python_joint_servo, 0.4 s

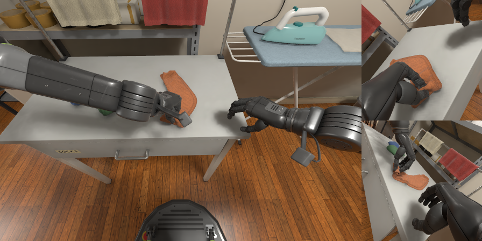R joints 125 84 -126 139 -117 23 -156, 409 -185 878, 28 27 -92, 65 65 39, 40, tips 15 19 125, 21 74 125, 4 75 125, -13 75 122, -27 77 109. L joints 121 30 -116 126 53 -56 86, 445 24 851, 5 -2 -100, -89 45 -5, 1, tips 17 -37 125, 20 -54 126, 8 -52 127, -13 -47 122, -28 -49 109. Torso joints 184. Base. Head 0 46. Camera 152 -2 1254, 57 0 -82, 0 -100 0
right.servo_j([2.184, 1.463, -2.200, 2.420, -2.046, 0.401, -2.721])
right.gripper.move(0.040)
right.move_thumb(0.015, 0.019, 0.125)
right.move_index(0.021, 0.074, 0.125)
right.move_middle(0.004, 0.075, 0.125)
right.move_ring(-0.013, 0.075, 0.122)
right.move_little(-0.027, 0.077, 0.109)
left.servo_j([2.120, 0.516, -2.033, 2.203, 0.928, -0.977, 1.502])
left.gripper.move(0.001)
left.move_thumb(0.017, -0.037, 0.125)
left.move_index(0.020, -0.054, 0.126)
left.move_middle(0.008, -0.052, 0.127)
left.move_ring(-0.013, -0.047, 0.122)
left.move_little(-0.028, -0.049, 0.109)
torso.move(0.184)
base.move(0.000, 0.000, 0.000)
head.move(-0.001, 0.797)

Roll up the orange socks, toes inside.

right.move_thumb(0.015, 0.020, 0.124)
right.move_index(0.021, 0.075, 0.125)
right.move_ring(-0.012, 0.075, 0.121)
left.servo_j([2.171, 0.459, -2.015, 2.063, 1.277, -0.962, 1.277])
left.gripper.move(0.000)
left.move_thumb(0.020, -0.076, 0.106)
left.move_index(0.019, -0.034, 0.117)
left.move_middle(0.005, -0.039, 0.120)
left.move_little(-0.027, -0.049, 0.109)
